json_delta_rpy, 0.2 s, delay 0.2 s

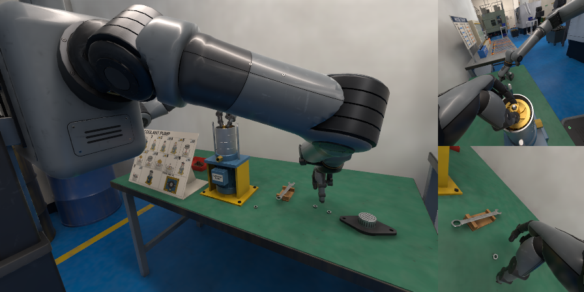R 635 -349 69, -1 0 -100, 93 37 -1, 44, tips 17 4 125, 27 86 121, 6 44 75, -13 40 66. L 581 12 306, -40 -9 -91, -21 98 0, 6, tips 18 -30 123, 25 -59 125, 6 -45 64, -14 -43 56. Base. Camera -94 -499 456, 74 61 -27, 62 -78 -8

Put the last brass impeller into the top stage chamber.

{"right": {"position": {"x": 0.3, "y": 0.0, "z": -2.4}, "grip": 0.28, "thumb": {"thumb_x": 0.0, "thumb_y": 9.5, "thumb_z": -13.8}, "index": {"index_x": -1.4, "index_y": -6.4, "index_z": -0.3}}, "left": {"position": {"x": 0.5, "y": -0.2, "z": -0.3}, "grip": 0.00}}
